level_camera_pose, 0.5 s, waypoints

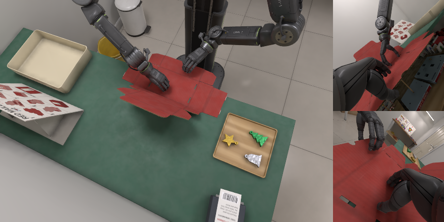R -110 854 471, -1 100 0, 89 1 -46, 52, tips 13 7 105, 17 72 106, 3 71 105, -10 72 102, -23 74 92. L 29 852 554, -39 86 -33, 66 51 55, 45, tips 13 -10 105, 18 -68 106, 3 -68 105, -10 -68 102, -23 -70 92. Base. Camera 869, -9 93 35, 100 9 0
R473713368499600500589501454052t500500500i500500500m500500500r500500500l500500500 L507713388461586467566551555045t500500500i500500500m500500500r500500500l500500500 B500500500

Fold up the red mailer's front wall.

R472715368497600501589503454056t500501500i501503500m499506501 L506702383466587464561550562031t499496500m500501500
